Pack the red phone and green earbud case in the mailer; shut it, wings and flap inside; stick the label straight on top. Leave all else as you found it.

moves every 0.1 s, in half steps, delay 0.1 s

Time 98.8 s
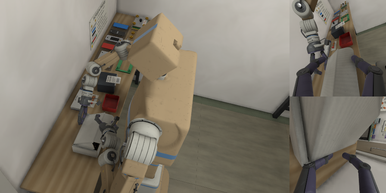C550 R446792440486565425486424437024t500479646i500520646e499721518 L481770432482548586586549490068t500544646i500460646e500746315

L488524501506500517500
L482524502505500513500t500492500
R505498497 L477524505501498506500t500491500
L475522506497498497500t500491500
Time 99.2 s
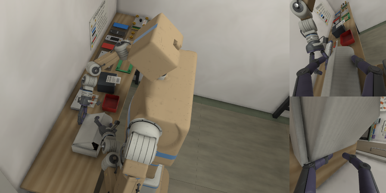C550 R446792440486565425486424437024t500479646i500520646e499721518 L479776433479543588582557491067t500544646i500460646e504747314

L473522506496498491500t500492500
L471522507495496485500t500493500
L473518506494496483500
L477514505492498483500
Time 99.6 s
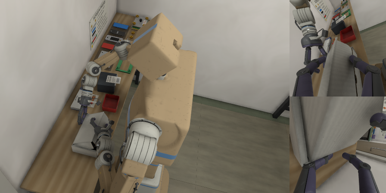C550 R446792440487565425486424437024t500479646i500520646e499721518 L474781434482548586587549491062t500539646i500460646e500747317

L486506503
Rt500501501
L498498498500498500500t500497499
Lt500498499
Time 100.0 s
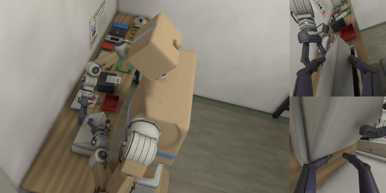C550 R446792440487565425486424437024t500479646i500520646e499721518 L471782434485552584589544490061t500538646i500460646e495747319

hold
Lt500499500
Rt500500499 L500500502500500498500
L498510502497502488500
L498520500493502477500t500499500
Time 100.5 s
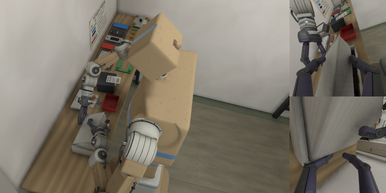C550 R446792440486565425486424437023t500480646i500520646e499721518 L471783434485552584590542490062t500539646i500460646e495747319

L496522501492502475500
L500518500493500477500t500499500
L504512499493500477500
L506510499492500475500
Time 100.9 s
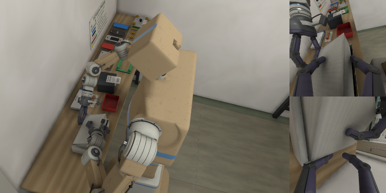C550 R446792440487565425486424437023t500480646i500520646e499721518 L471787434495558581596525487065t500541646i500459646e490746322

L506512499494500473500
L507512496493500471500t500496500i500506500
L507514496493500469500t500494499i500511499
L508514498495500468500t500493499i500512499
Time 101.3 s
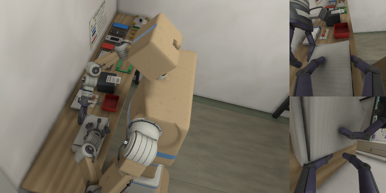C550 R446792440487565425486424437024t500479646i500520646e499721518 L472789434506561579599507487065t500540646i500458646e486745325

L508510498495500479500t500492499i500514499
Lt500494499i500512499
Lt500506501i500494501
L504500499i500490502
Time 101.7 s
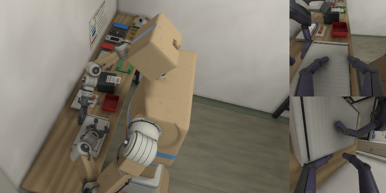C550 R446792440487565425485424437023t500480646i500520646e499722518 L473791434513561578599495487047t500533645i500469645e483744327

Li500488502
Li500489501
Li500489501
R499488506 L499488496500500500500
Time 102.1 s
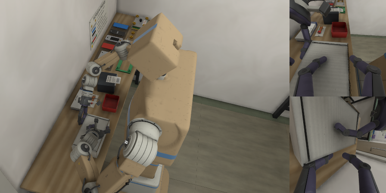C550 R446792440487565425486424437023t500480646i500520646e499722518 L473791434514561578599495487061t500540646i500462647e483744327

R496476517 L498470492i500491500e484488491
R510460535496506501500 L489460486499502504500i500498500
R535450554491516504500 L474468475496504511500i500504500
R557454569487522505500e596492591 L462476469495506515500i500506500
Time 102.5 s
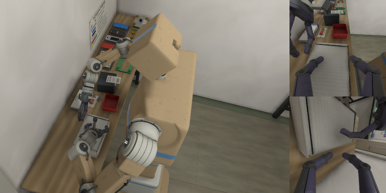C550 R447787445484564424484423438023t500480646i500520646e501720522 L471786431513562577599497486069t500540646i500454647e481742326

R569468579485526505500e612490588 L457480463494508518500
R571484580485526505500 L452482461492508518500
R571496580485528505500 L448484460492506520500
R568502577485526507500 L451486464494506518500
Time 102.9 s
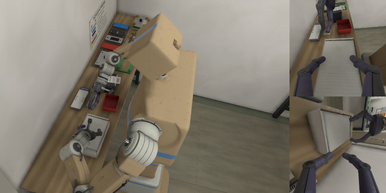C550 R460781461468556423477417449023t500480646i500520646e523718539 L462782424508567574598508481064t500540646i500459647e476737321

R571506578485526507500 L451488464495506515500
R571510580483526508500 L450490470496504511500
R569514581483526506500 L454494478497502507500
R567516581485526505500 L455498483
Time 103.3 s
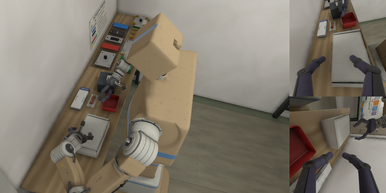C550 R473783477452546425472411463023t500480646i500520646e545713547 L451781418504570571596517477064t500540646i500460647e472732318

R565518580487526507500 L456500487
R565518582485528507500 L467500489
R565520582485528507500 L484498493
R563518582485528507500
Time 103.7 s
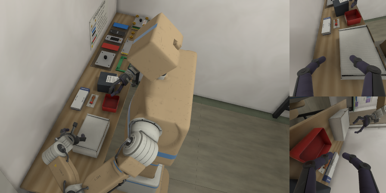C550 R486786495437536432470407478023t500480646i500520646e557709548 L443781415504570571596518477064t500540646i500460647e469730319

R561518581487526507500
R560518583487526505500
R557516581487526505500
R549514571487522507500
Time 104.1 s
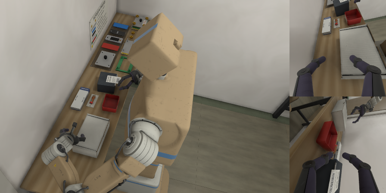C550 R498790512424528441471405492023t500480646i500520646e565712545 L443781415504570571596518477064t500540646i500460647e468730319

R540510561489520507500
R528506545493516504500
R519504529496510501500
R509500514498506500500
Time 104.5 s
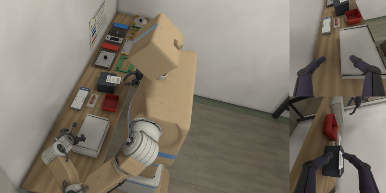C550 R505792524417522449474403501023t500480646i500520646e572721538 L443781415504570571596518477064t500540646i500460647e468730319

R503498505
hold
hold
hold
hold
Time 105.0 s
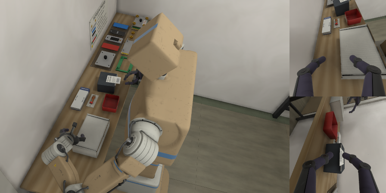C550 R506792526416521450474403503023t500480646i500520646e574723536 L443781415504570571596518477064t500540646i500460647e468730319

hold
R501498496 L501498496
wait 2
R500496498t500501500
R486496501t500502500i500498500
R472496502t500506498i500491497
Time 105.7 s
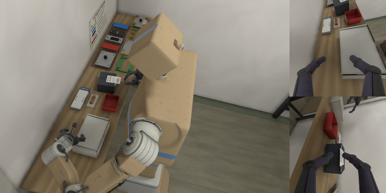C550 R506792526416521450474404503023t500480646i500520646e573723536 L443781415504570571596518477064t500540646i500460647e468730319

R466494502500500502500t500501500i500498500
R466494502t500506498i500492497
R474496502t500500501i500500501
R484496500t500505499i500493498
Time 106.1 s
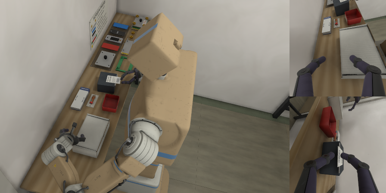C550 R499792526416520450475403503014t500484645i500515645e570723537 L443781415504570571596518477064t500540646i500460647e468730319

R492496500t500500501i500500501
Rt500505498i500493498
Rt500497501i500505502
R502498498t500502501i500500502
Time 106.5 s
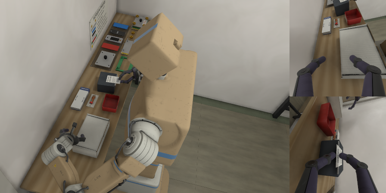C550 R497792527416521450475403503007t500487645i500510644e569723538 L443781415504570571596518477064t500540646i500460647e468730319

Ri500500502
Rt500503501i500497501
Rt500504500i500496500
Rt500505500i500495500
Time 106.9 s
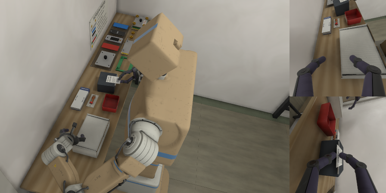C550 R497792527416521450475403503005t500489646i500510646e569723538 L443781415504570571596518477064t500540646i500460647e468730319

Rt500505500i500495500
Rt500501500i500499500
Rt500504498i500492496
Rt500509495i500485492
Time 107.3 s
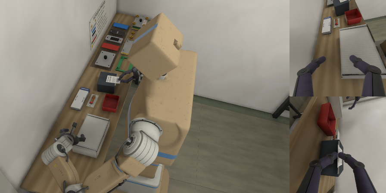C550 R497792527416521450475403503000t500492646i500508647e569723538 L443781415504570571596518477064t500540646i500460647e468730319

Rt500512493i500482490
hold
R502494498500500498500t500512494i500482491
R500484498499500488500
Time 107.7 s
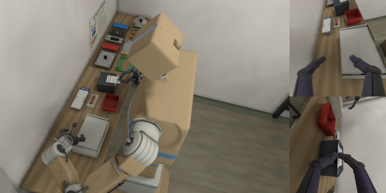C550 R496792527416521450475403503000t500494645i500506646e569723538 L443781415504570571596518477064t500540646i500460647e468730319

R496472499499498478500e480426549
R492460500497498470500
R490448500497500470500
R489434498500500480500
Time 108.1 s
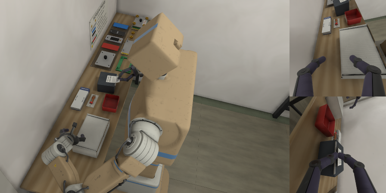C550 R495787527420531449462408504000t500494645i500506646e566710546 L443781415504570571596518477064t500540646i500460647e468729319

R490426492500498490500
R488440466499500496500
R482460438499502496500
R479482415499502496500
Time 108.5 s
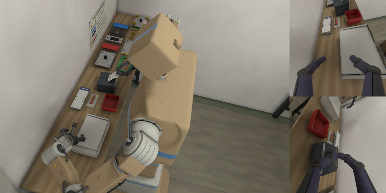C550 R493775525423539450453412504000t500494645i500506646e564692552 L443781415504570571596518477064t500540646i500460647e468729319

R479492404499502496500
R477496399499504496500
R477498397499504496500
R477498397499504496500
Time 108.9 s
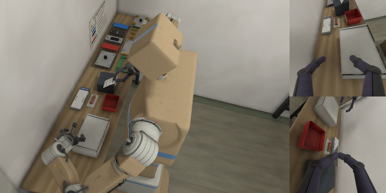C550 R488773506423541452450414506000t500494645i500506646e563693552 L443781415504570571596518477064t500540646i500460647e468730319

R477498399499502494500
R477498399499502494500
R477496399499504496500
R476496395501504496500
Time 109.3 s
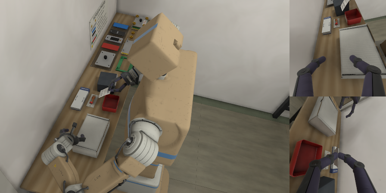C550 R483774486423544453447416508000t500494645i500506646e563705549 L443781415504570571596518477064t500540646i500460647e468729319

R477498397501504494500
R477498397499504494500e478594448
R477498399499504494500
R477498397499504496500
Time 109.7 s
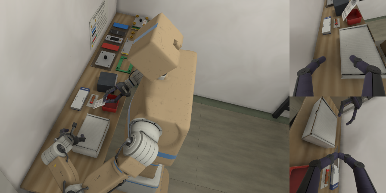C550 R477774464423546456445417510000t500494645i500506646e561724540 L443781415504570571596518477064t500540646i500460647e468730319

R477498397499504494500
R479500398499504494500
R478498400501504496500
R479500404501504496500
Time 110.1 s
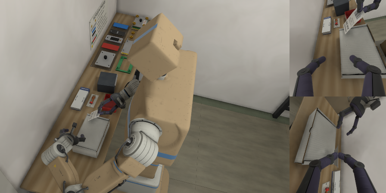C550 R472774443424548457442420513000t500494645i500506646e557742521 L443781415504570571596518477064t500540646i500460647e468730319

R483500414499504496500e478542400
R489504443499502496500e482522436
R497506478
R502506498
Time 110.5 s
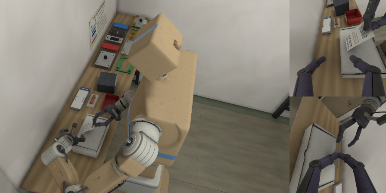C550 R468775426424551459440421514000t500494645i500506646e554752501 L443781415504570571596518477064t500540646i500460647e468729319

hold
hold
hold
hold
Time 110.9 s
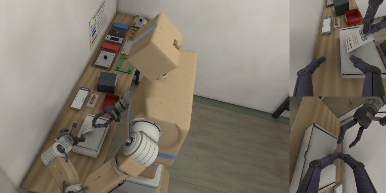C550 R468776426424551459440421514000t500494645i500506646e554752501 L443781415504570571596518477064t500540646i500460647e468729319

hold
hold
R505498503
hold
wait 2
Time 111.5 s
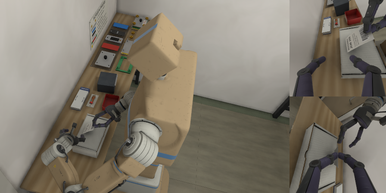C550 R468776426424551459440421514000t500494645i500506646e554752501 L443781415504570571596518477064t500540646i500460647e468729319

R500510500499504496500 L503500505498502502500
R500522500500506490500 L505500511
R504528499498504480500 L507500515
R506528499493500471500 L508502519
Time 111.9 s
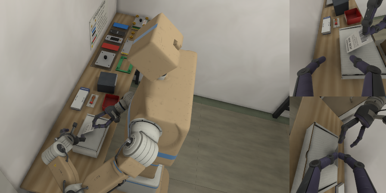C550 R468778426425553461438423515000t500494645i500506646e554752500 L443781416504571570595518476064t500540646i500460647e468730320

R506524499490500465500 L511508530500502500500
R504522499489500461500 L512512542
R502522500491498459500 L513516550
R503520503492498463500 L513518548
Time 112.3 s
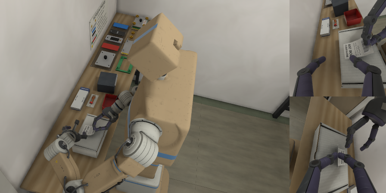C550 R469784425438566457422440520000t500494645i500506646e548752503 L445783422505571570595518475064t500540646i500460647e468731325

R505514505495500477500 L512518534
L508518517
L505516505
R503498497500498498500t500508496i500487494 L502512502
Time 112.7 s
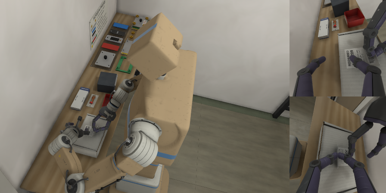C550 R469788426450574455413455522000t500494645i500506646e542752502 L446788429505571570595518475064t500540646i500460647e468734331

R502498498t500503499i500495498 L502506500
Rt500499500i500501500
Rt500497500i500503500 Lt500501500
Rt500495500i500505500
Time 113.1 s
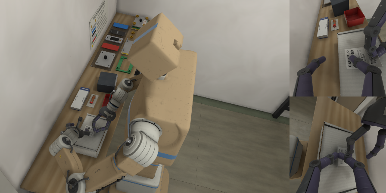C550 R469788426451575454413456521000t500494645i500507646e542752501 L446789429505571571595518475063t500540646i500460647e469734332

Rt500490500i500508500
Rt500490501
Rt500491501
Rt500494501
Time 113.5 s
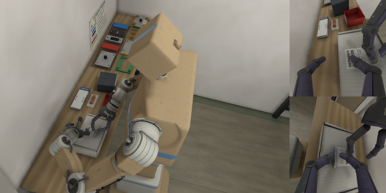C550 R469788426452575454413456521012t500485645i500513646e542752501 L446789429505571571595518475064t500540646i500460647e469734332

R507498496496498491500
R513500495491498479500
R515502495491498477500t500499501 Lt500501501
R518500496494500483500t500500501 Lt500499501
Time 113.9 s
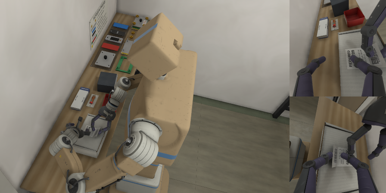C550 R470788426457576452410463522019t500480646i500515646e539752500 L447789429505571571595518475066t500542646i500460647e469734332

R523496495499500496500
R527492494501500506500t500499500 Lt500496500
R523492495502498508500t500500499 Lt500495500
R510496498501500504500t500503499 Lt500495500
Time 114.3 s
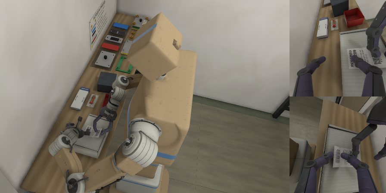C550 R474788425460577450408467522018t500481647i500515646e540752499 L447789429506571571595517475068t500544646i500460647e469734332

R502500500 Lt500495500
hold
R501498506 Lt500495500
R512498526501502506500 L502504498t500495500
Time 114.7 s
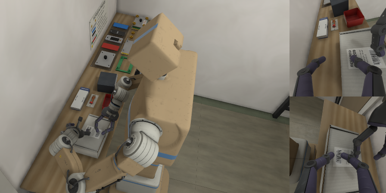C550 R475788425459577451409466522015t500483646i500515646e542752499 L447789429506571571595517475066t500542646i500460647e469734332

R519500547502502510500 L505504497499500504500
R519504555502502510500 L508502498499502504500t500495500
R511506547502502508500 L510502498
R504512528 L519502494500502502500
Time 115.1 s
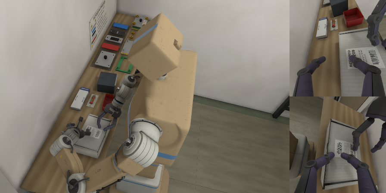C550 R477788432455575452411461523015t500483646i500515646e549750506 L448789429506571570595518475062t500538646i500460647e469734332

R503514512 L533502491t500500499
R502510502 L542502488t500504500
L546502486t500505500
L544502486t500506501
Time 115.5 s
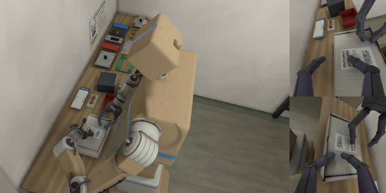C550 R478790436453574452412460523013t500485645i500515646e553749509 L453789428506571571595518474059t500535645i500460647e472736329

Rt500496502 L542502488t500506501e516506478
L544502488t500506501
Rt500495502 L542502488t500506501
Rt500495502 L529502491t500506500
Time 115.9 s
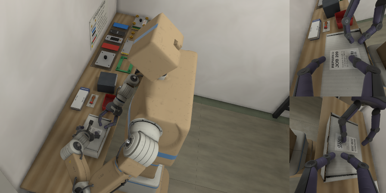C550 R478790436453574452412460523013t500486645i500515646e553749509 L461790426506571571595519474061t500538646i500460647e475738324

Rt500495503 Lt500506500
Rt500494503 Lt500506500
hold
R498500502t500493502 L503498497
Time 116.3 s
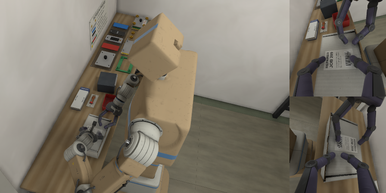C550 R478790436453574452412460523013t500486645i500515646e553749509 L464790425506570571595518474064t500540646i500460647e477738323

R499482504502502500500 L503480495
R498462511500504498500t500487502i500506501 L502460489498500500500t500510500i500494499
R496454536495512495500t500480500i500518501 L495456466499496496500t500511500i500487500
R492462565490522492500t500482499i500522501 L488464437499492494500t500508500
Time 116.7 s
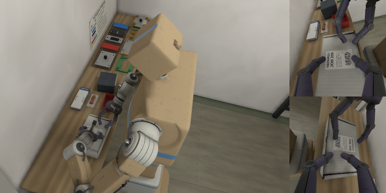C550 R477787437453575453412460525022t500478647i500516646e551749510 L464786424506571570595518474071t500546646i500459647e476737322

R490470582485528489500t500489499i500517500 L486474419498490492500t500503500
R489472587483528487500t500497499 L487478415498490490500
R488472591483530487500 L484478411500490490500
R487474589483530487500 L483480414498492490500
